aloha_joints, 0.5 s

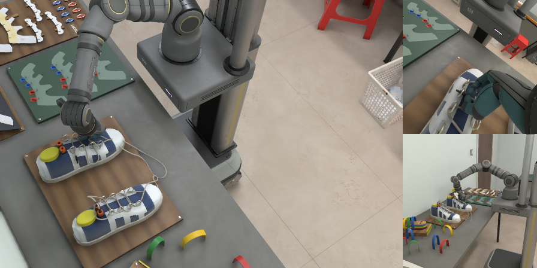R joints 11 61 54 78 135 -84 54, 482 134 895, 36 -21 -91, -93 3 -38, 0, tips 14 31 90, 16 45 92, 5 37 55. Torso joints 576. Base. Camera 723 892 2103, -38 -41 -83, -82 57 9
[0.197, 1.064, 0.946, 1.357, 2.359, -1.460, 0.950, 0.00, 0.014, 0.031, 0.090, 0.016, 0.045, 0.092, 0.005, 0.037, 0.055, 0.576, 0.000, 0.000, 0.000]

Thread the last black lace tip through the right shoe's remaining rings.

[0.185, 1.076, 0.927, 1.343, 2.352, -1.473, 0.963, 0.00, 0.015, 0.029, 0.091, 0.016, 0.046, 0.092, 0.005, 0.037, 0.055, 0.576, 0.000, 0.000, 0.000]
